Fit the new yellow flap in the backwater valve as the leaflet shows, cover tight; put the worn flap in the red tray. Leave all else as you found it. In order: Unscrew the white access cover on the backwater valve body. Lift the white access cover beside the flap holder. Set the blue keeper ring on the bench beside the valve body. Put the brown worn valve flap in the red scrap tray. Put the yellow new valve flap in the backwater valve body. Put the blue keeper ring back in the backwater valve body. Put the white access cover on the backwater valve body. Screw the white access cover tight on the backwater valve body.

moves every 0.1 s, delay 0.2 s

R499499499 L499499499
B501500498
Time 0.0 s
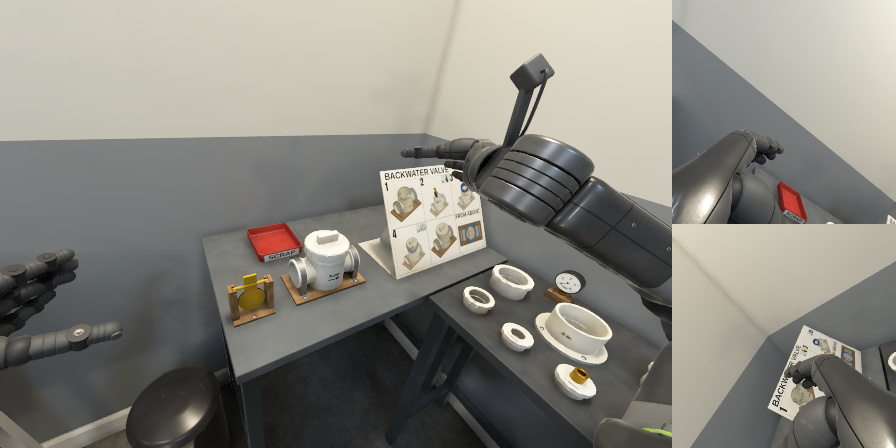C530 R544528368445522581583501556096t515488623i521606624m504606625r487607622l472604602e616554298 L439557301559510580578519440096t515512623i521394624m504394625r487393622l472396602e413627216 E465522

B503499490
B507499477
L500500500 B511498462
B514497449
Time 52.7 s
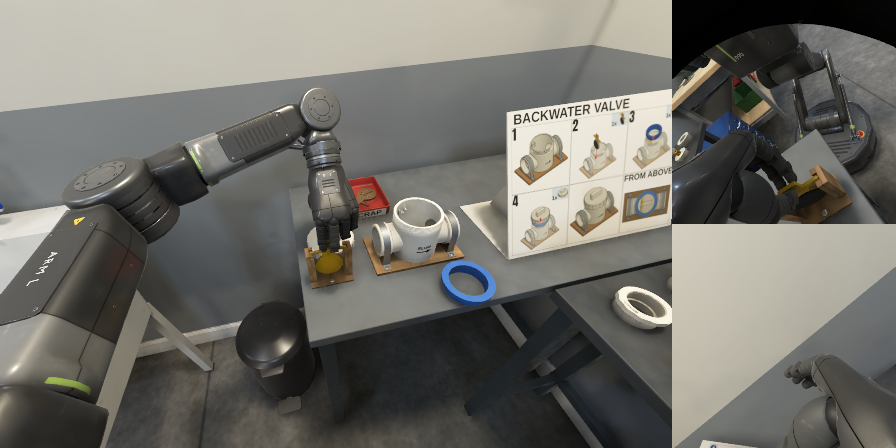C543 R638524278531522593595501468096t515488623i521606624m504606625r487607622l472604602e626548178 L490592337500600500480500598004t515463624i523444626m506444625r490460566l479461559e426553321 E518533

Lt501487495i499504497m500503497r500500498l500500498
Lt502480493i498506497m500505496r500500497l501500497
Lt502483493i498507497
Lt502485494i498508497m499508496r500500497l501499497
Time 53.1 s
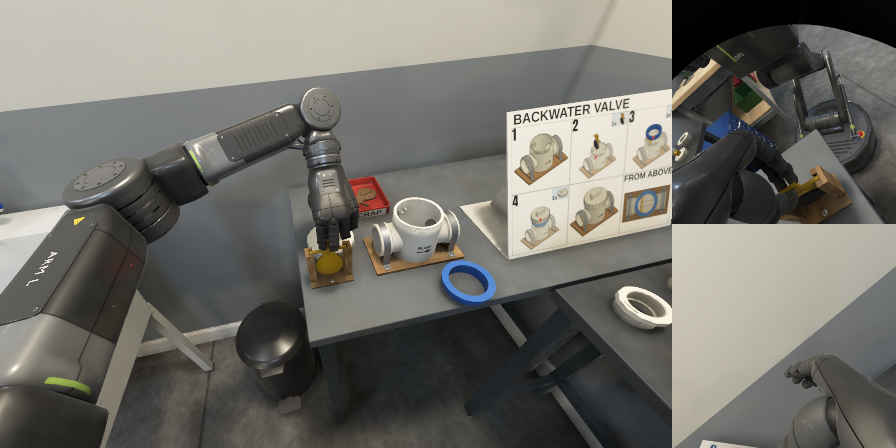C543 R638524278530522593595501468096t515488623i521606624m504606625r487607622l472604602e626548178 L490592337500600500480500598001t515462624i524446625m506446625r490460565l479461559e426553321 E518533

Lr500500497
Ll500500498
Lr500500497l500500498
hold
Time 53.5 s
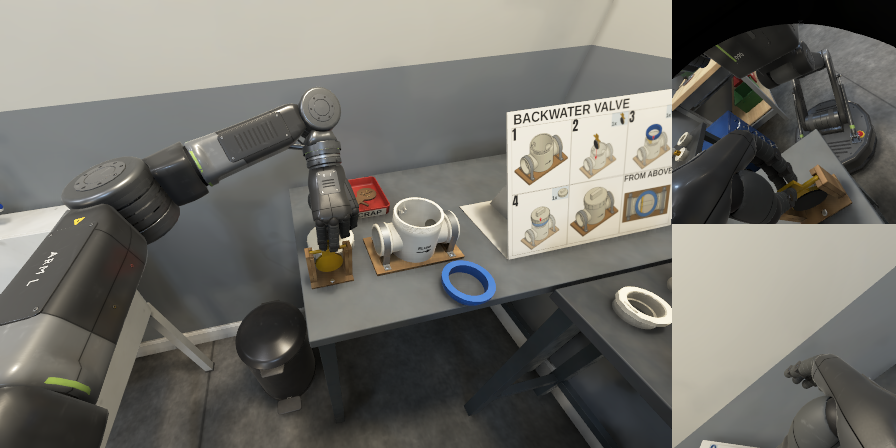C543 R638524278530522593595502468096t515488623i521606624m504606625r487607622l472604602e626548178 L490592337500600500480500598000t515460623i523445625m506445625r491460561l479460555e426553321 E518533

L498494500r499499497l500499498
L498484500
L499469500e503484499
L500456499r500499499l500499499e506477499
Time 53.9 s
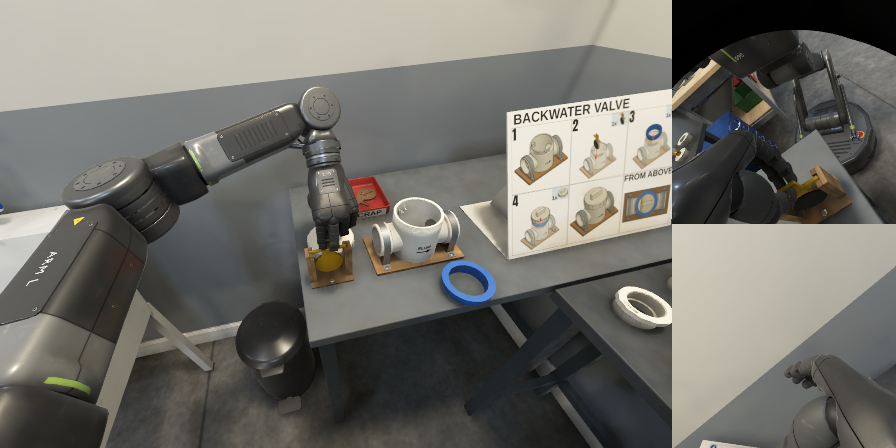C543 R638524278530522593595501468096t515488623i521606624m504606625r487607622l472604602e626548178 L490590337499600500480500598000t515460624i523445625m506446625r490459557l479459552e426552321 E518533

L500450499500498500500e506475498
L500456499500494500500e504480498
L502465501500488500500t501486495r500498499e500485497
L504474502500483500500e496487496
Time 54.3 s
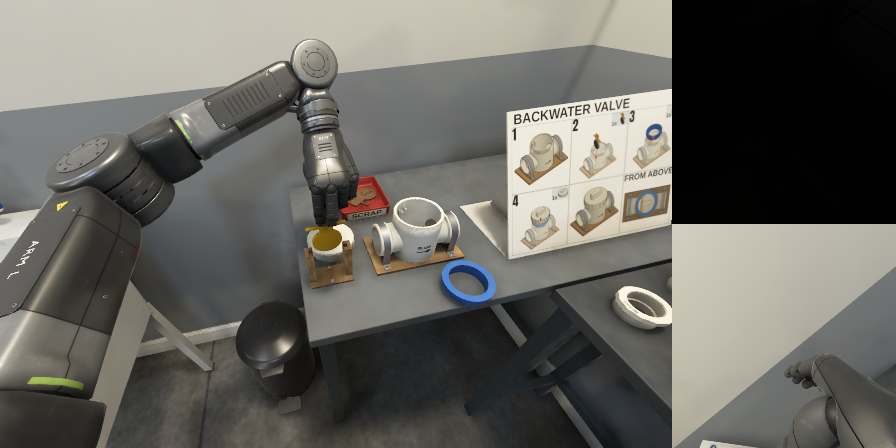C543 R637524278531522593595501468096t515488623i521606624m504606625r487607622l472604602e626548178 L490572337500600500477500597000t515461624i523445625m506446625r490459556l478458551e428543320 E518533

L508480503500480500500
L511483504501480500500
L514486505501480500500
L516488506500479499500
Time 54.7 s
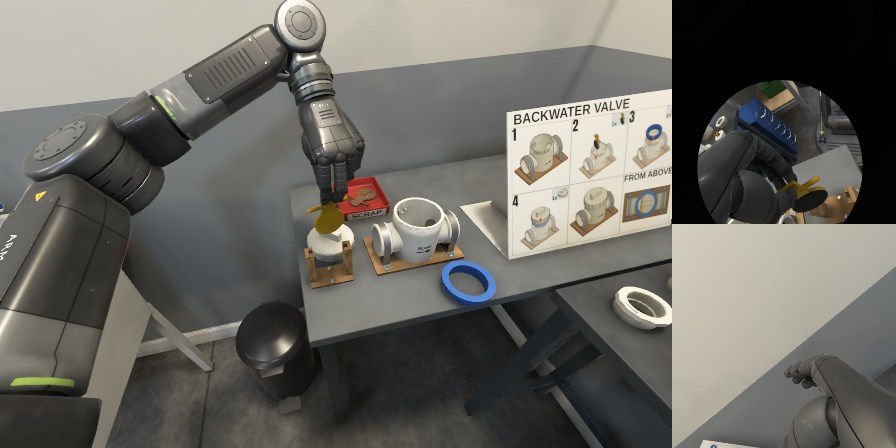C543 R638524278531522593595501468096t515488623i521606624m504606625r487607622l472604602e626549178 L493565338499600500456500590000t515461624i523446625m506446625r490457556l478458551e427540320 E518533

L518491506500479499500
L520492507500479500500
L521494507501480500500e505492499
L522495508501480500500e506492499
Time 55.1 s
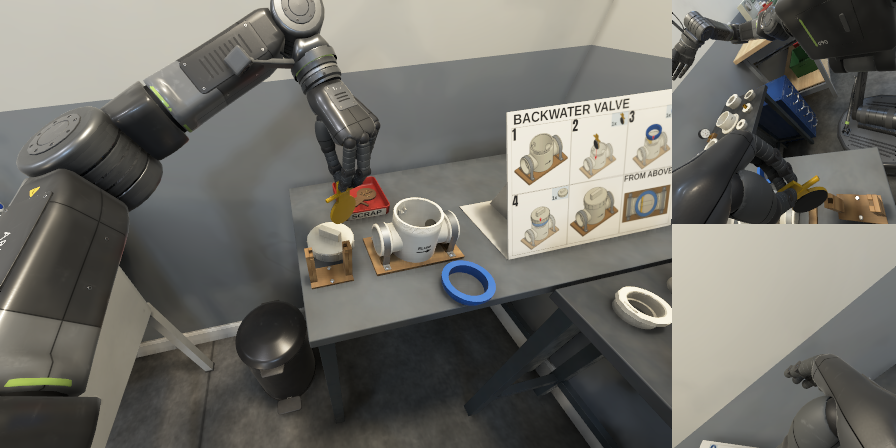C543 R638524278531522593595501468096t515488623i521606624m504606625r487607622l472604602e626548178 L500561341499600500433500574000t515461624i523446625m506446625r490457556l478458551e428537319 E518533

L523497509501480500500e507492499
L525498509500479499500
L525499509500479499500
L525499509500480500500
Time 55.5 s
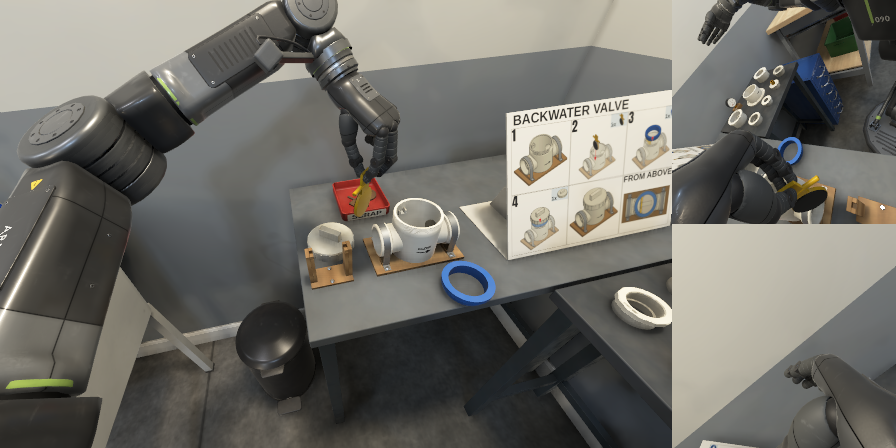C542 R638524278531522593595501468096t515488623i521606624m504606625r487607622l472604602e626548178 L509559345499600500415499553000t515461624i523446625m506446625r490457556l478458551e431535319 E518533

L525500509501480500500
L525500509501479500500
L523501508500480499500
L522502508500480499500e510491499
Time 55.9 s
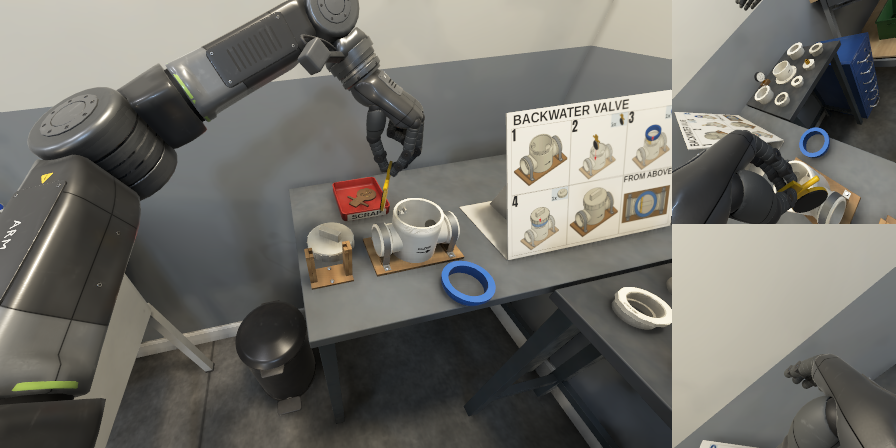C542 R638524278531522593595501468096t515488623i521606624m504606625r487607622l472604602e626548178 L520560348498600500404499527000t515461624i523446625m506446625r490457556l478458551e435533319 E518533

L521504508501480500500
L519506507501479500500
L515507505500481500500
L510509504500484500500
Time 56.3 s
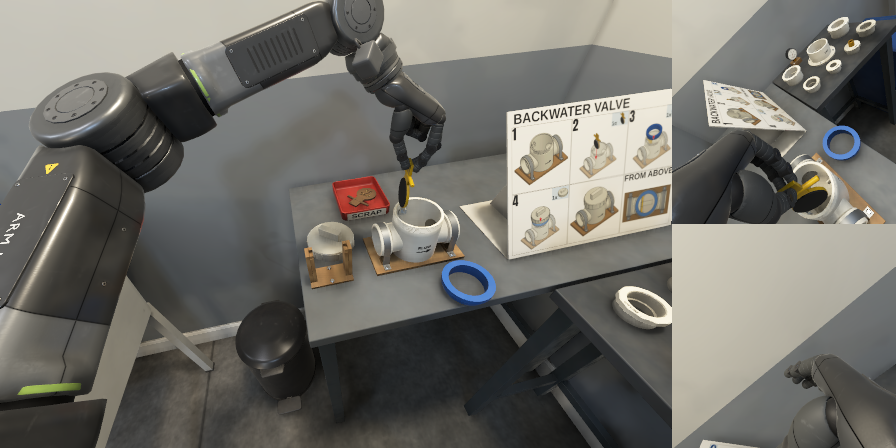C543 R637524278530522593595501468096t515488623i521606624m504606625r487607622l472604602e626549178 L529561352498600500400498499000t515461624i523446625m506446625r490457556l478458551e439530318 E518533

L505508502500489500500
hold
hold
L498498500501500499500
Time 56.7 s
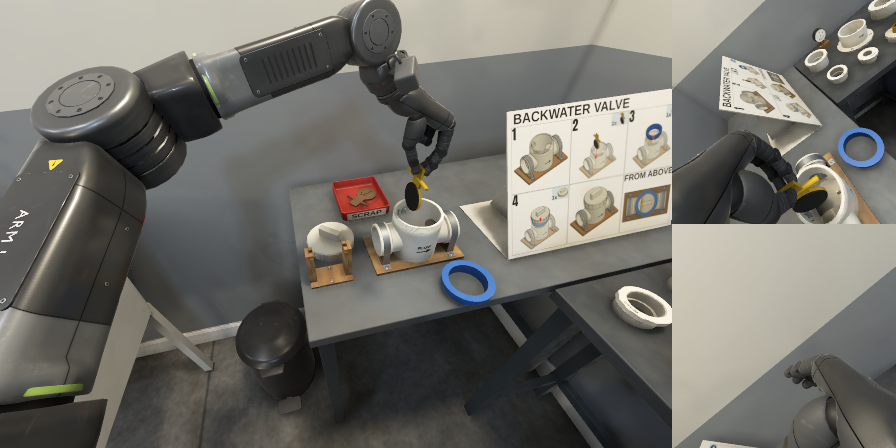C543 R637524278531522593595501468096t515488623i521606624m504606625r487607622l472604602e626549178 L533565353498600499402498480000t515461624i523446625m506446625r490457556l478458551e441528318 E518533

hold
hold
L498505498501501496500
L497513498501501493500
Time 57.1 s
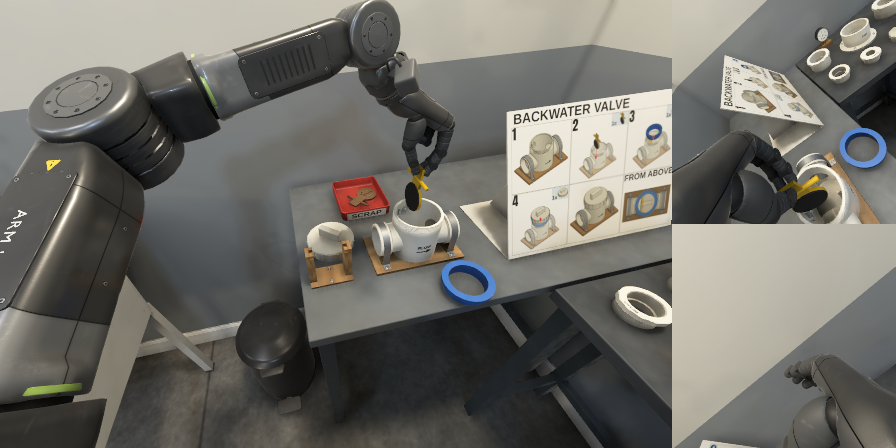C543 R637524278530522593595501468096t515488623i521606624m504606625r487607622l472604602e626549178 L533564353499600500402499480000t515461624i523446625m506446625r490457556l478458551e440528318 E518533

L496524498501501494500e485515504
L497531499e493513504
L499534499e496512503
L499532499
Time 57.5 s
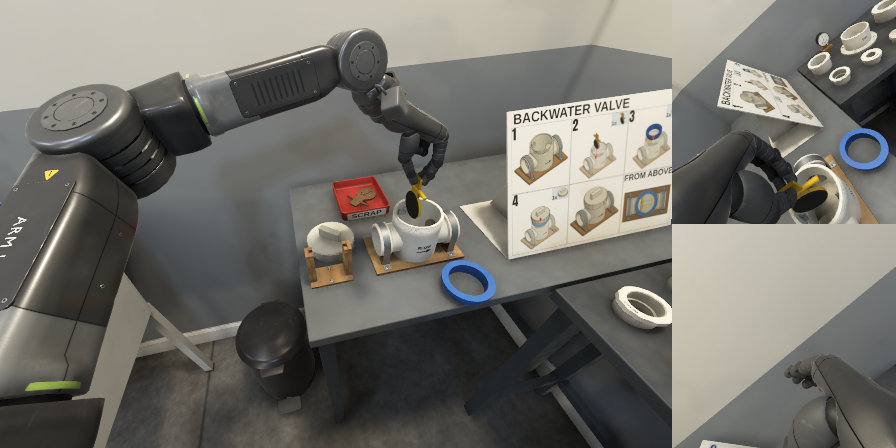C543 R637524278530522593595501468096t515488623i521606624m504606625r487607622l472604602e626549178 L533571353506600501402506481000t515461624i523446625m506446625r490457556l478458551e436532319 E518533

L498526499
L496522499
L495517499
L496514499
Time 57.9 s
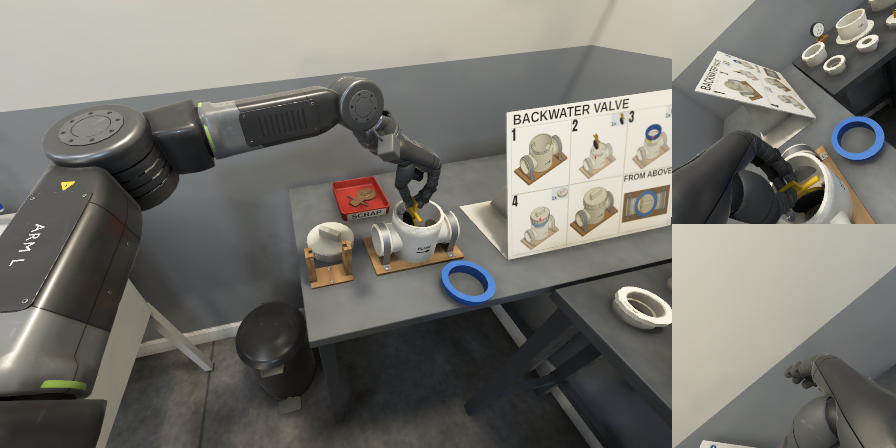C543 R637524278531522593595502468096t515488623i521606624m504606625r487607622l472604602e626548178 L532583353506600501402506481000t515461624i523446625m506446625r490457556l478458551e434537320 E518533

L497511499
L498509499
hold
L499501499
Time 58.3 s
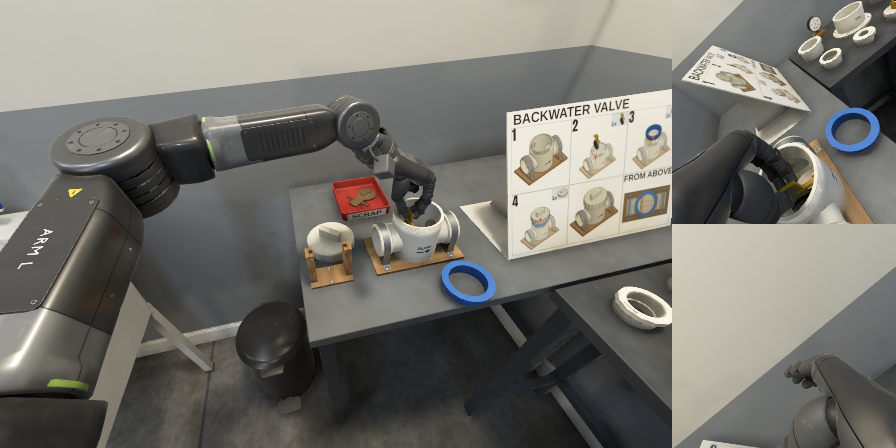C543 R637524278530522593595501468096t515488623i521606624m504606625r487607622l472604602e626548178 L531590353506600501402506481000t515461624i523446625m506446625r490457556l478458551e432541321 E518533

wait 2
Lt501493498i499504499m500504499
Lt501500500i500500501m500501500
Lt500501500i500499500m500499500
Lt500501500i500498500m500498500
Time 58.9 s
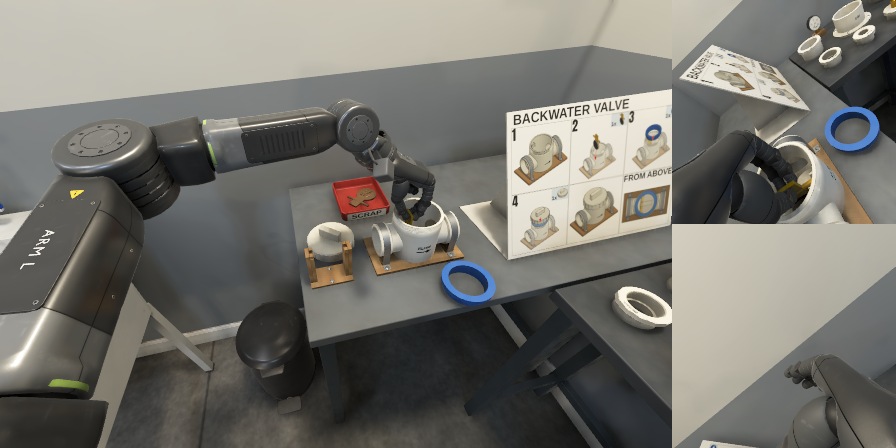C543 R637524278531522593595501468096t515488623i521606624m504606625r487607622l472604602e626549178 L531590353506600501402506481000t515461624i523446625m506446625r490457556l478458551e432541321 E518533

Lt500502499i500498499m500497499
Lt500502500i500497500m500497500
Lt500503500
Li500497500m500498500r500501502l500500502
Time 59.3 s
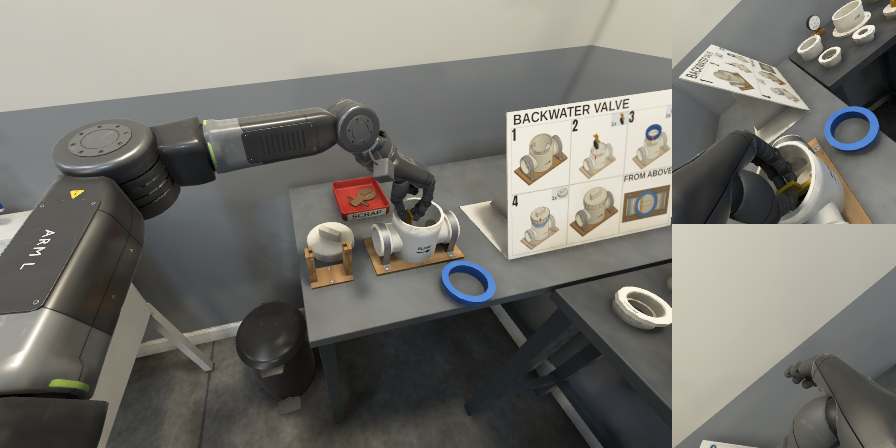C543 R637524278530522593595501468096t515488623i521606624m504606625r487607622l472604602e626549178 L531590353506600501402506481005t515463624i523443625m506443625r490457556l478458551e432541321 E518533

L499496500m500498500r500502506l501502505
L499493500t500501500r500501504l500501503
L499488499r500501502l500502505
L499484499r500502504l500501504
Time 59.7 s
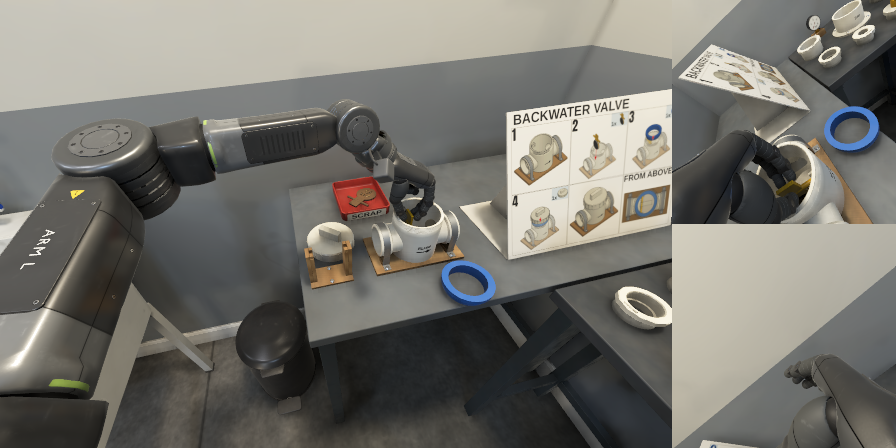C543 R637524278530522593595501468096t515488623i521606624m504606625r487607622l472604602e626548178 L531590353506600501402506481010t515466624i523440625m506441625r490458558l478459553e432541321 E518533

L502481496500499500500t500507500i501494500m500494500l501501503e504488498
L507481491500498501500t500512500i501488500m500488500l501500502e507484497
L514483484500497501500t500516500i500484500m500484500r500500502e512482497
L519488481500497501500t500518500i500482500m500483500e515484497
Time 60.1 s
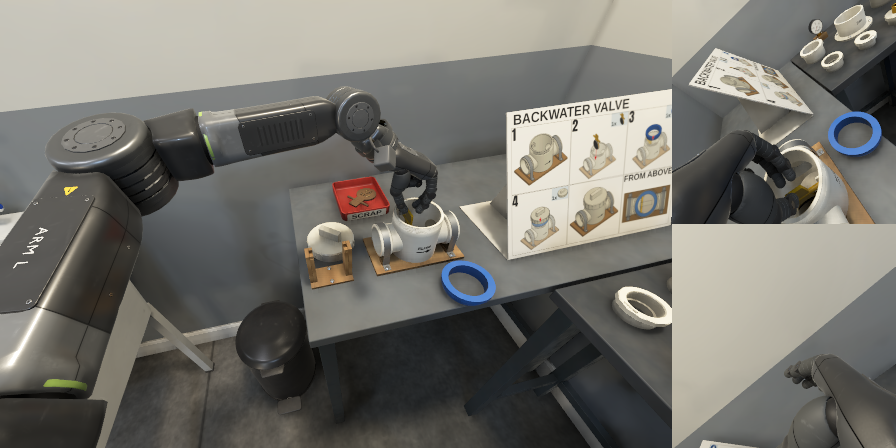C543 R637524278531522593595501468096t515488623i521606624m504606625r487607622l472604602e626548178 L532585352506600501402506481014t515468624i523439625m506438625r490461564l478461559e433539320 E518533

L521493479500497501500t500518500i500482500m500482500r500499501
L521496478500497501500t500518500i500483500m500482500
L522498477500497501500t500518500i500486500m500482500
L522500477500497500500t500517499i500488500m500483500
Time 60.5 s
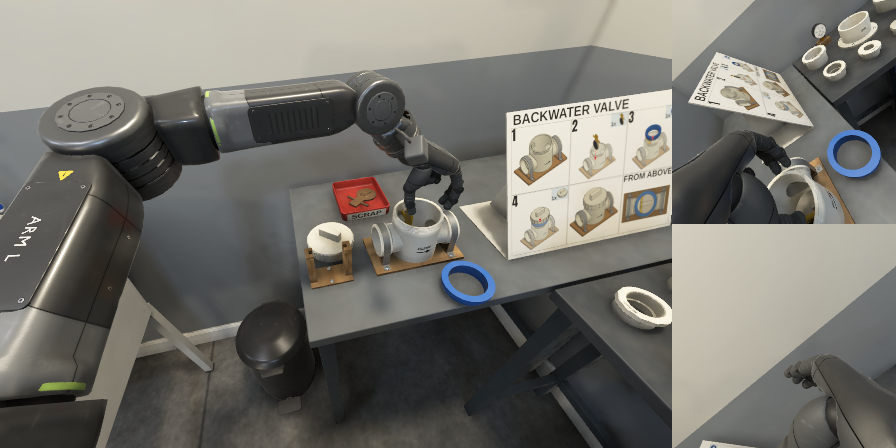C542 R638524278531522593595502468096t515488623i521606624m504606625r487607622l472604602e626548178 L539580346504600501403504477057t515489624i524417625m506417625r490460565l479461560e438532319 E518533

L522503477500497500500t500512499i500491500m500488500
L520508478500496501500i500494500m500494500e521489495
L519513480499496501500i500496499
L517518482499496501500
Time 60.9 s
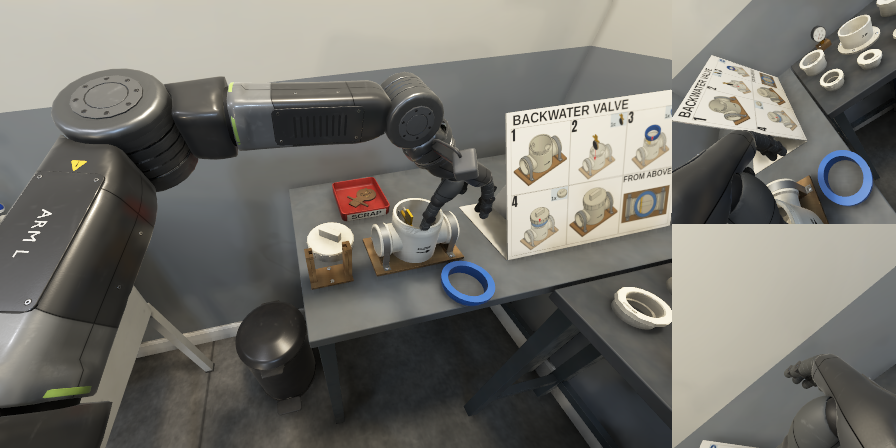C542 R637524278531522593595501468096t515488623i521606624m504606625r487607622l472604602e626549178 L548581337503600501404503473096t515510623i524399625m506395625r490460566l479461560e445529318 E518533

L514523486500496501500i500497499
L510526489500496501500
L506527492500497501500
L503527494500497500500e512505500
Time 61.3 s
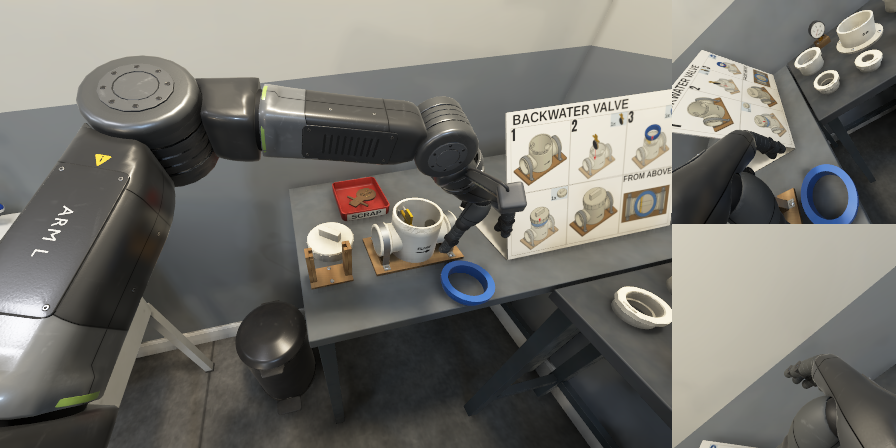C542 R637524278531522593595502468096t515488623i521606624m504606625r487607622l472604602e626549178 L555588330501600500405501467096t515512623i524395625m506394625r490460566l479461560e453527317 E518533

L502524496500497500500e511505500
L501520498e510505500
L500514499500499500500
L499510500500499500500
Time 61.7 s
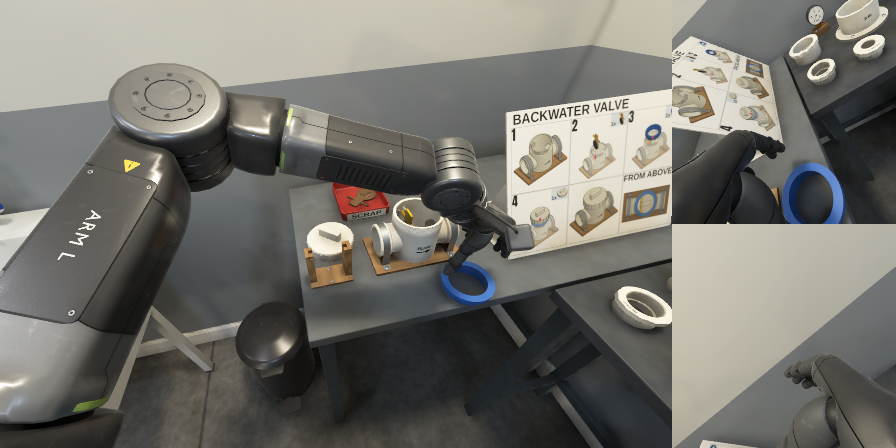C543 R637524278530522593595501468096t515488623i521606624m504606625r487607622l472604602e626549178 L557598328500600500407500463096t515512623i524394624m506394625r490460566l479461560e458529317 E518533

L499507499
hold
hold
hold
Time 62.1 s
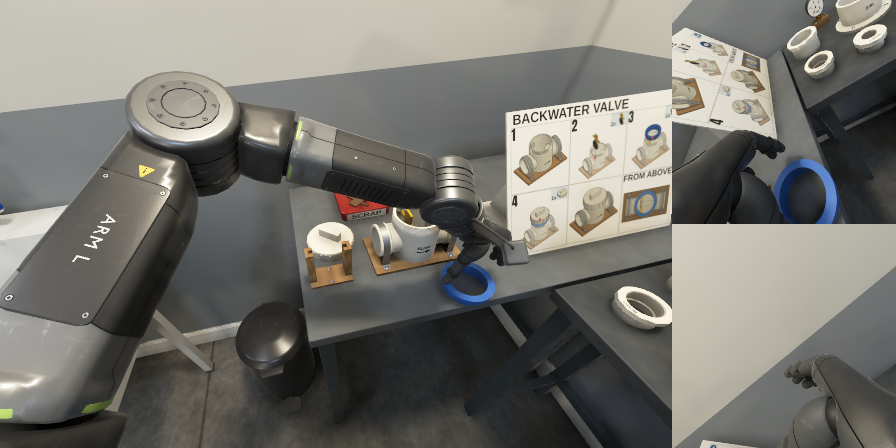C542 R637524278530522593595501468096t515488623i521606624m504606625r487607622l472604602e626549178 L557604328500600500408500462096t515512623i524394624m506394625r490460566l479461560e460531317 E518533

L498503499
L498509499
L498515499
L499517500
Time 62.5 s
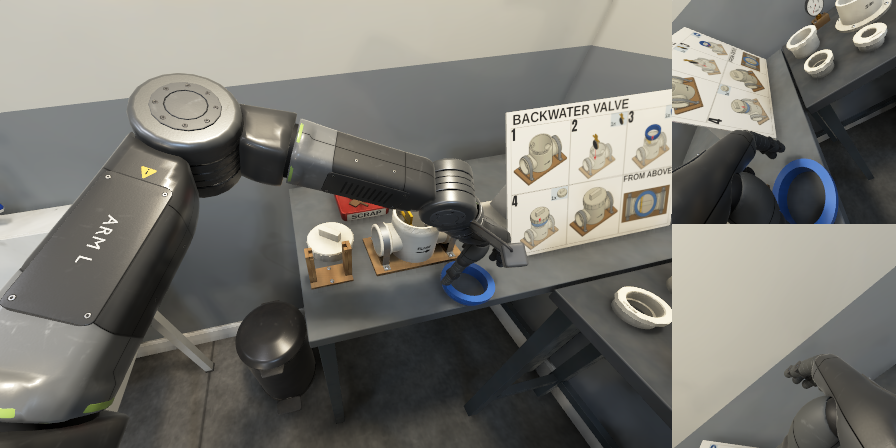C542 R637524278530522593595501468096t515488623i521606624m504606625r487607622l472604602e626549178 L557605328500600500407500462096t515512623i524394624m506394625r490460566l479461560e460531317 E518533

L499515500501500500500
L499511500
L499506499
hold
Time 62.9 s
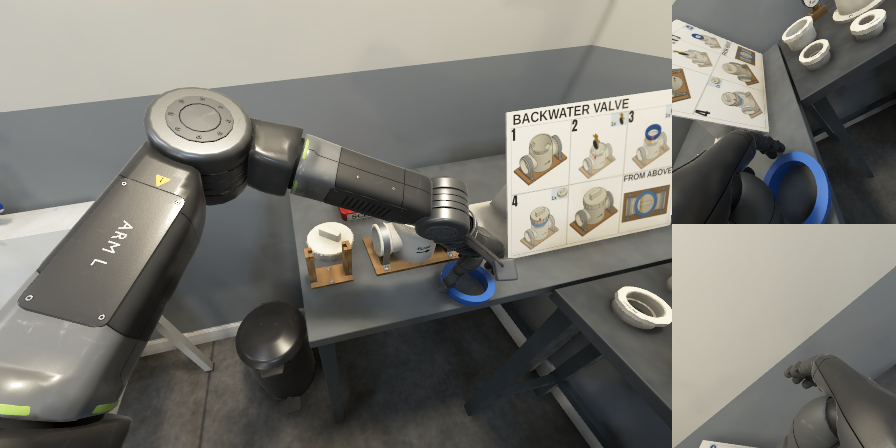C543 R637524278531522593595501468096t515488623i521606624m504606625r487607622l472604602e626549178 L557611328500600500408500462096t515512623i524394624m506394625r490460566l479461560e461534318 E518533

hold
Lt500493501i500503501m500503500
Lt500491501i500508501m500508500
Lt500492501i500511501m500511500
Lt500492502i500503501m500502501
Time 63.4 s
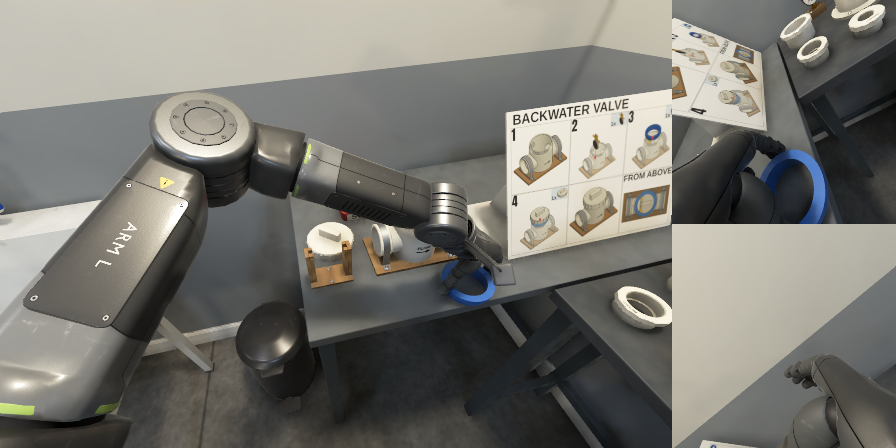C542 R637524278531522593595501468096t515488623i521606624m504606625r487607622l472604602e626549178 L557613328500600501408500462096t515508624i524396625m506396625r490460566l479461560e461535318 E518533

Lt501476503i499506502m500506501r500500498l500500498
Lt502461502i499514504m500513501r500500497
Lt502460500i498520504m500519500l501500497
Li498523504m500520500r500500497
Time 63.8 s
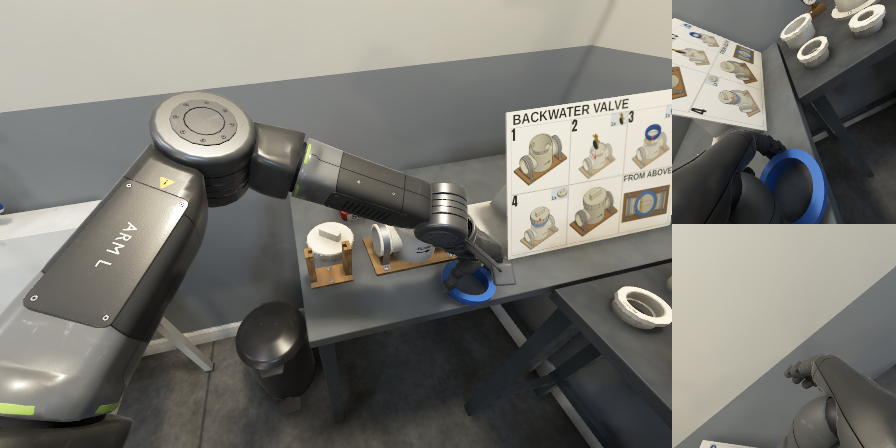C542 R637524278530522593595501468096t515488623i521606624m504606625r487607622l472604602e626549178 L557613328500600501408500462092t515504625i524397625m506398626r490460564l479461559e461535318 E518533

Lr500500497l501499498
Ll500500498
Lt502461499i498521503r500500497l500500498
hold
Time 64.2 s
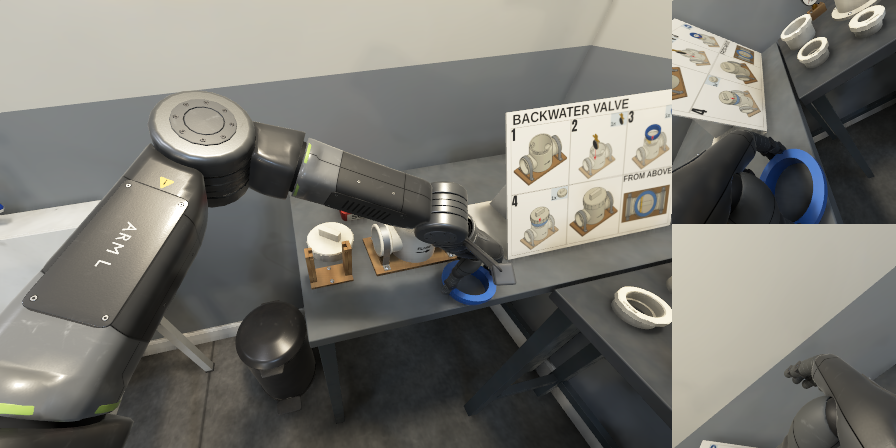C542 R637524278531522593595501468096t515488623i521606624m504606625r487607622l472604602e626549178 L557612328500600501408500462091t515504625i524398625m506399626r491460561l479460555e461535318 E518533

L498494499r499499497l500499498
L499485499500499500500e500490497
L499469500500497499500e498482495
L498455501501495498500r500499499l500499498e495474491
L495445503501493498500
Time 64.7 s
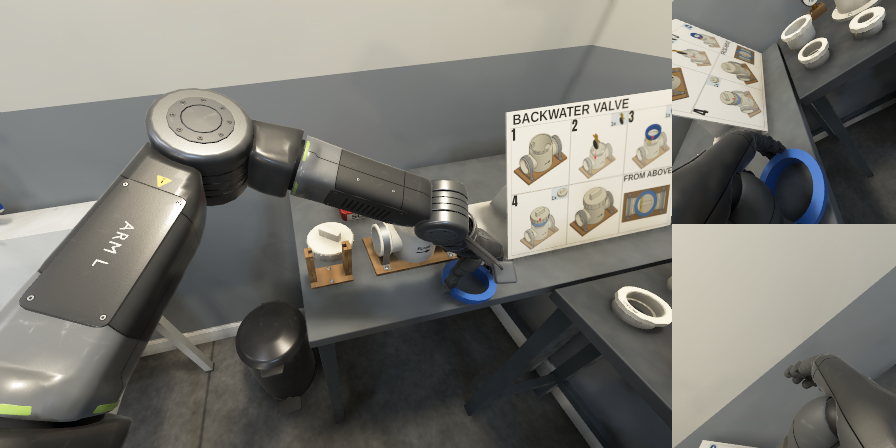C543 R637524278530522593595501468096t515488623i521606624m504606625r487607622l472604602e626549178 L557611328499600500408500462091t515504625i524398625m506398626r490459558l479460553e461534318 E518533

L493441506501491498500
L489442512501490498500t501461499r500498499
L483446520502489497500e482475490
L475458528502489497500
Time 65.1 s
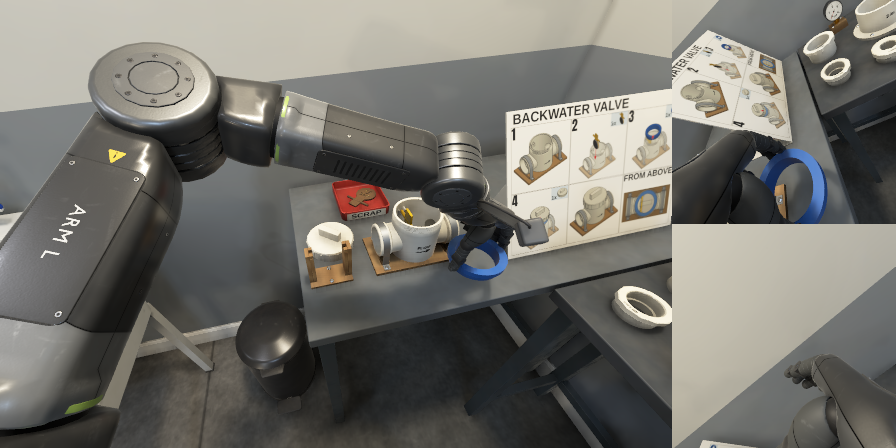C543 R637524278530522593595501468096t515488623i521606624m504606625r487607622l472604602e626549178 L556591329502600502411502454091t515504625i524398625m506398626r490459557l478459551e457523315 E518533

L469472537502490497500
L465489542502491498500
L465501544502491498500e475507504
L471509535501492499500e483506503
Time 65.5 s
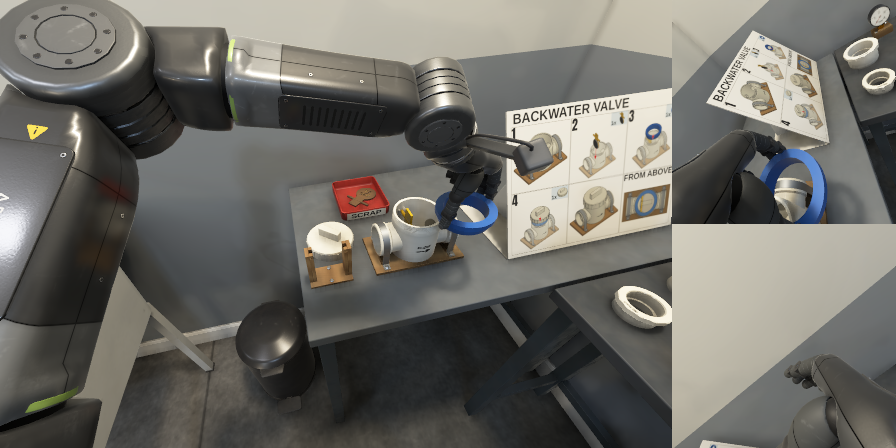C543 R637524278530522593595502468096t515488623i521606624m504606625r487607622l472604602e626549178 L548574340505600505419507441091t515504625i524398625m506398626r490457556l478459551e447516312 E518533

L481513522501494499500
L491512509
L496506503501499500500
hold
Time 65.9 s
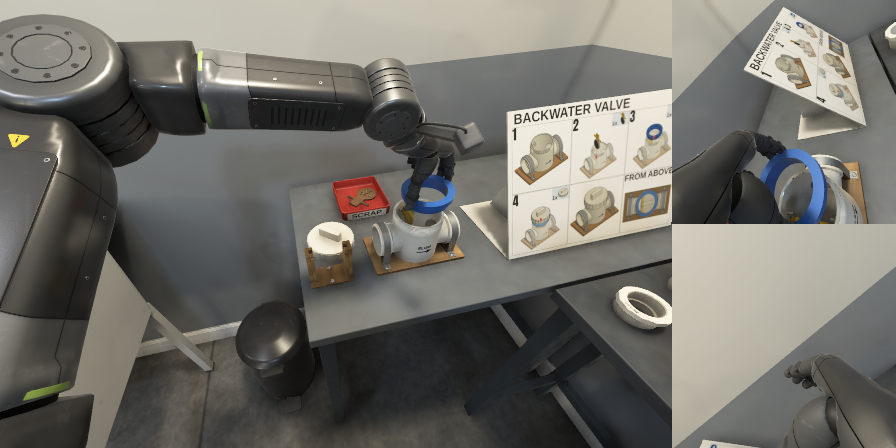C543 R637524278530522593595501468096t515488623i521606624m504606625r487607622l472604602e626549178 L537577354507600507426509433091t515504625i524398625m506398626r490457556l478459551e440519314 E518533

hold
hold
L498506497503499498500
L498512496506499496500
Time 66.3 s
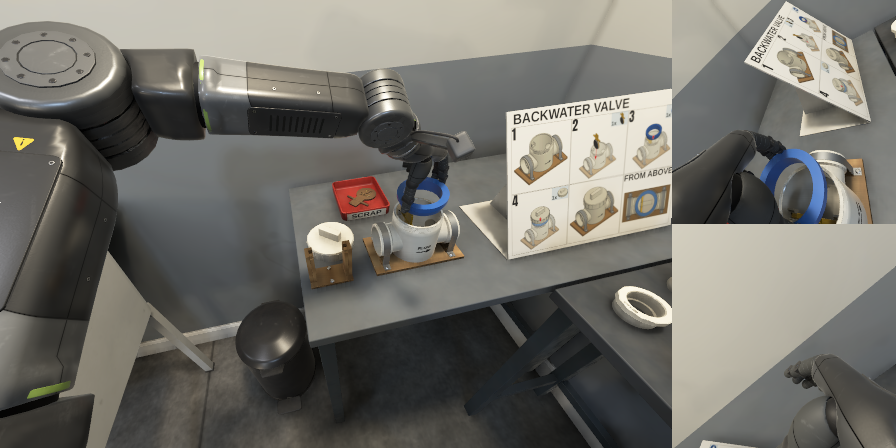C543 R637524278531522593595502468096t515488623i521606624m504606625r487607622l472604602e626549178 L536579355507600507427510432091t515504625i524398625m506398626r490457556l478459551e440520314 E518533

L497514495505500496500
L497510496
L496507497
L496505497499500500500
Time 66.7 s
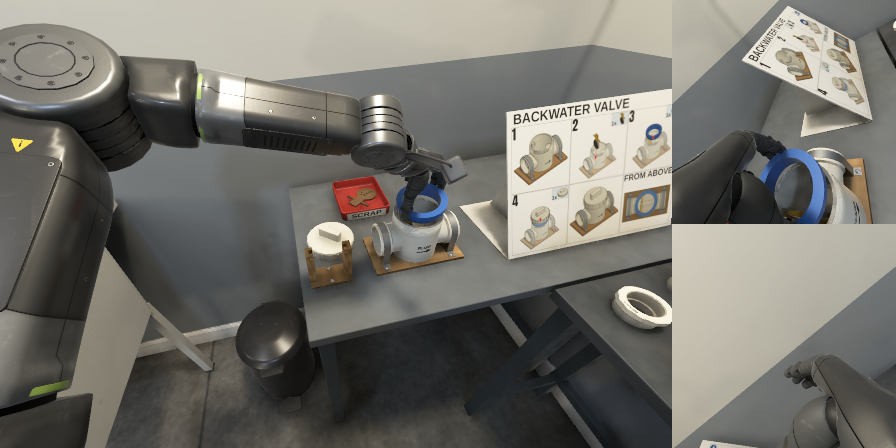C543 R637524278530522593595501468096t515488623i521606624m504606625r487607622l472604602e626549178 L536583354510599513428516433091t515504625i524398625m506398626r490457556l478459551e438520314 E518533

L497504498498500503500
L499504499496500505500
L501504501494500506500e515498500
L501504501493500506500
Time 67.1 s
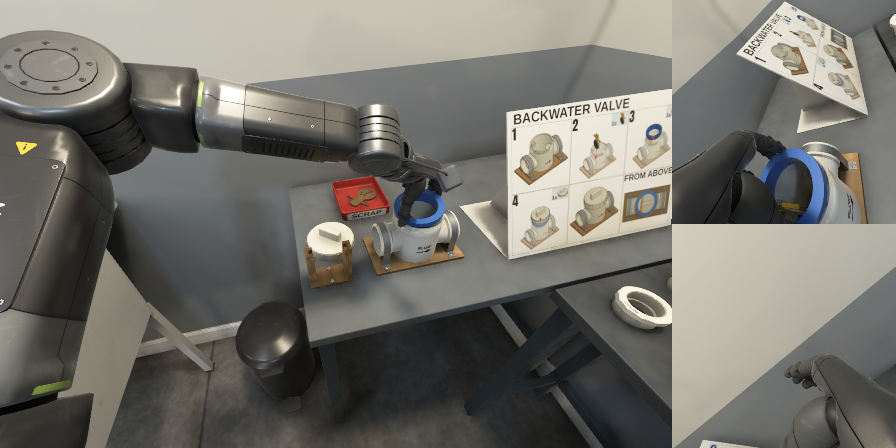C543 R637524278530522593595501468096t515488623i521606624m504606625r487607622l472604602e626549178 L535586353508599511427514433091t515504625i524398625m506398626r490457556l478459551e438521315 E518533

L500503500495500506500
L500503500496500504500
hold
hold
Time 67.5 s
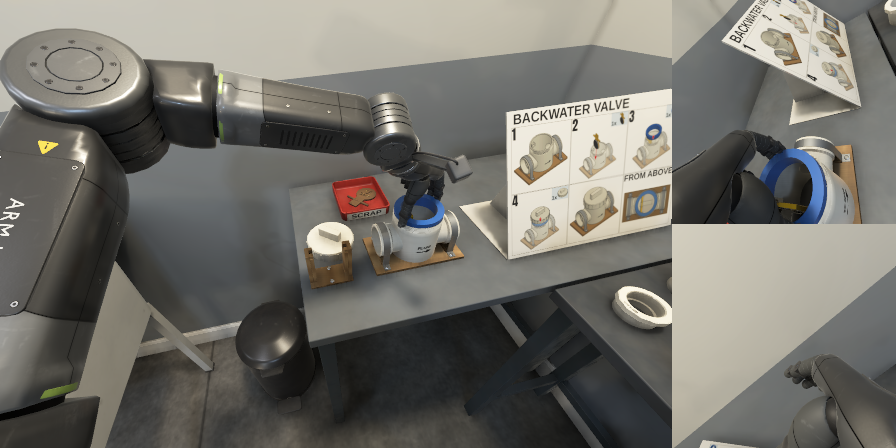C543 R637524278531522593595502468096t515488623i521606624m504606625r487607622l472604602e626549178 L536588353500600504427502432091t514504625i524398625m506398626r490457556l478459551e442521315 E518533

hold
Lt502471501i498516503m501515500
Lt501490501i499505501m500505500
Lt500501500i500499500m500499500
Lt500501500i500499500m500499500
Lt500501500i500499500m500498500
Lt500501500i500499500
Lt500502500
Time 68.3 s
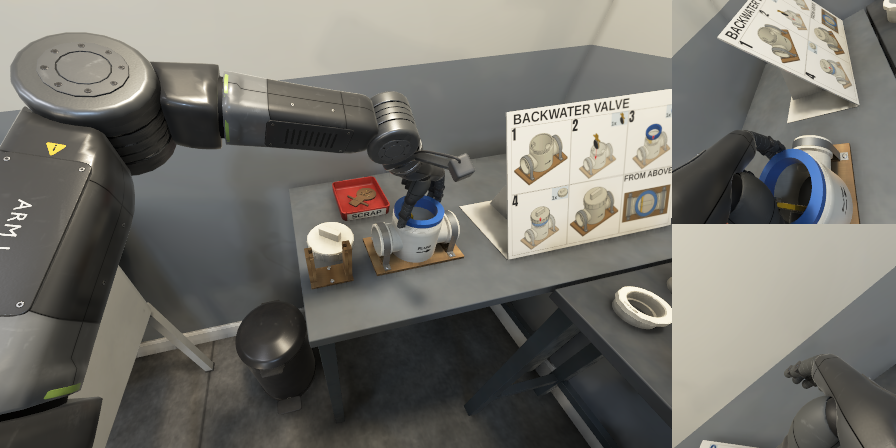C543 R637524278530522593595501468096t515488623i521606624m504606625r487607622l472604602e626549178 L536588353499600502427501432096t514506624i524395624m506396626r490457556l478459551e444522315 E518533

Li500499500
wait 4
L499498500
L499493500
L498486500t501497501i500506502m501502500r500503510l501502509
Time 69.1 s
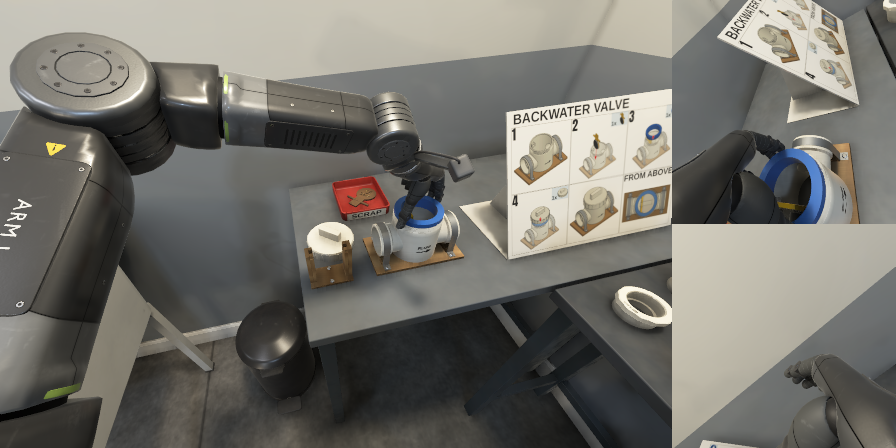C543 R637524278530522593595501468096t515488623i521606624m504606625r487607622l472604602e626549178 L536588353499600502427501432096t514509624i524394624m506395625r490457556l478459551e443522315 E518533

L492478500500499500500t501492501i500512502m501508500
L483474501500497500500t501489500i500514501m500512500
L470479503500495500500t501491500i500510500m500511500
L460486505500494500500t501493499i500509499m500512500e468491492
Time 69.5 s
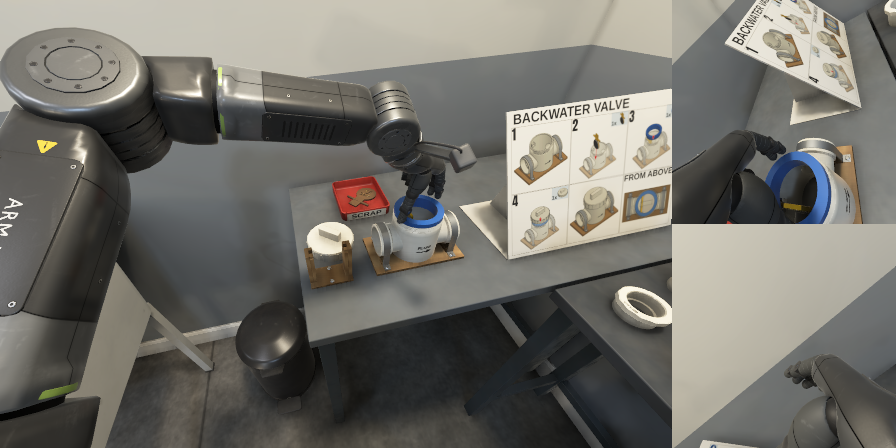C543 R637524278530522593595502468096t515488623i521606624m504606625r487607622l472604602e626549178 L535584354499600502427501432091t514505625i524400626m507398625r490460564l479461558e442521315 E518533

L454494506500494500500t500490500i500510500m500512500e464495492
L453496507499494500500t500489500i500510500m500512500e463497491
L453500506499495500500t500489500i500512500m500512500e464502492
L453503506499494500500t500491500i500512500m500512500e463504491
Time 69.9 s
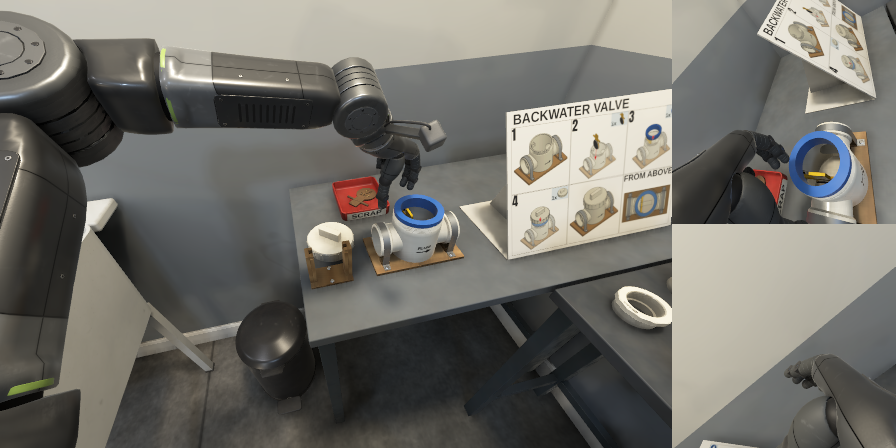C543 R637524278530522593595501469096t515488623i521606624m504606625r487607622l472604602e626549178 L519578356499600502433501426060t515491625i524416626m506416626r490460566l479461560e427517311 E518533

L454509506500494500500t500491500i500506500m500506500e465507491
L456515506500493500500t500497500i500505500m500505500e468510492
L462525505499493500500t500496500e473516496
L470531504499493500500t500497499i500503499m500502499e477522500
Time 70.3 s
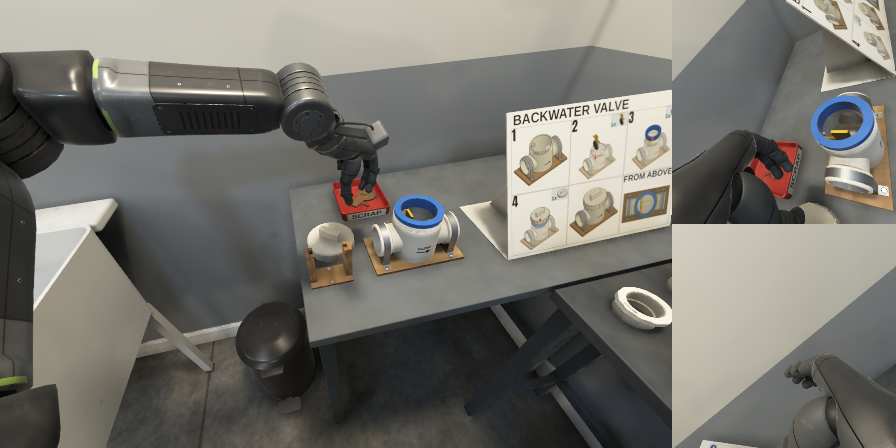C542 R638524278531522593595501468096t515488623i521606624m504606625r487607622l472604602e626548178 L504580359500600501438501421038t515481625i524428626m506428626r490460566l479461560e416519309 E518533

L480536502500494500500t501489498i499506499m500506499r500500498l500500498e486523504
L488534501500495500500t500498500i500500499m500501500r500500501l500501500e494519505
L494526500500496500500i500498500m500499500r500500501e499511504
L498518500l500500501e500507503
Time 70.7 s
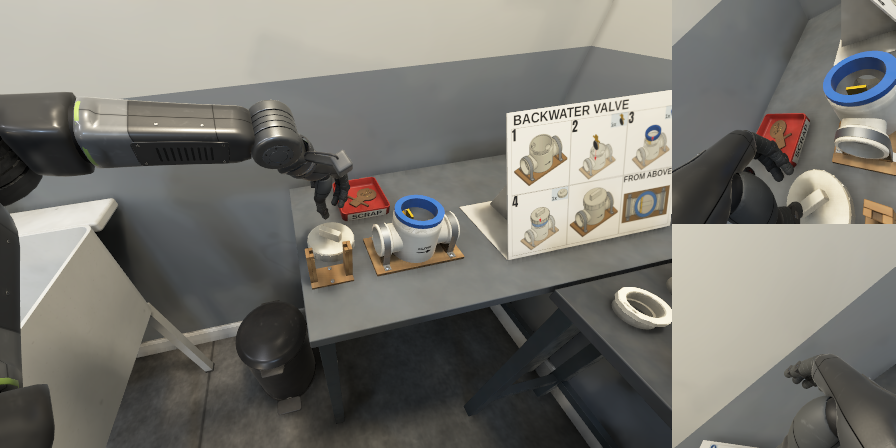C542 R638524278531522593595501468096t515488623i521606624m504606625r487607622l472604602e626548178 L492591360500600500446500416028t515475624i523432625m506432625r490460565l479461559e407527308 E518533

L499508500i500499501e501503502
L499503499500499500500t500501500e501501501
Le500500500
hold
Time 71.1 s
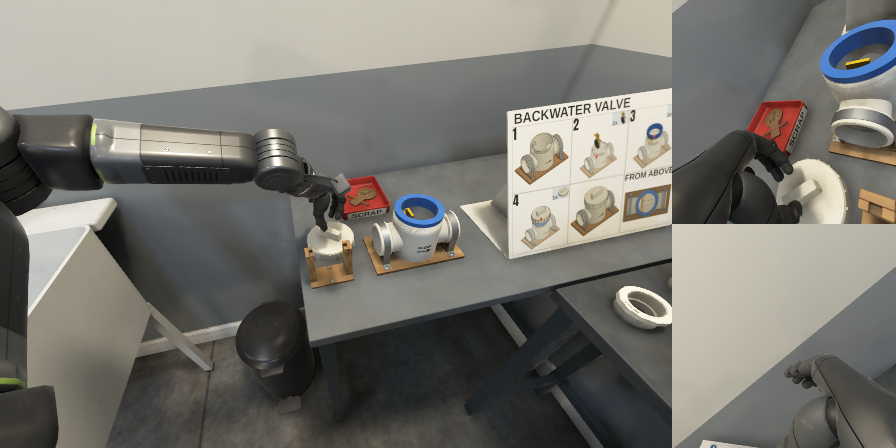C543 R638523278530522593595502468096t515488623i521606624m504606625r487607622l472604602e626549178 L490599360500600500449500414029t515475625i524430625m506431625r490460566l479461560e407530309 E518533

hold
hold
L499504500
L498510501
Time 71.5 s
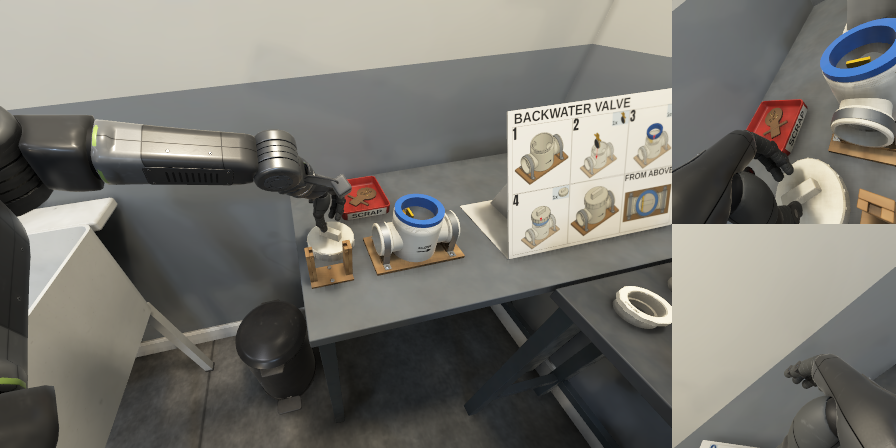C543 R638523278530522593595501468096t515488623i521606624m504606625r487607622l472604602e626549178 L490599360500600500450500414030t515476624i523431626m506431625r490460566l479461560e407530309 E518533

L498516501
L499518500e498516505
L499516500
L499512499
